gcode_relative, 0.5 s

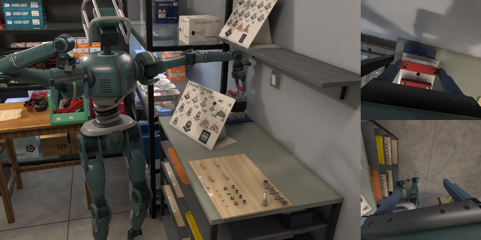R 360 -298 418, 0 0 -100, 0 -100 0, 110. L 152 836 212, 8 20 -98, 94 -33 1, 93. Base. Camera 1571 -633 842, -75 53 -40, 57 82 1

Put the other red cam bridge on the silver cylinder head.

T2 G91 G1 X-0.1 Y-0.4 Z-8.8 A0.0 B0.0 C0.0 S89.3
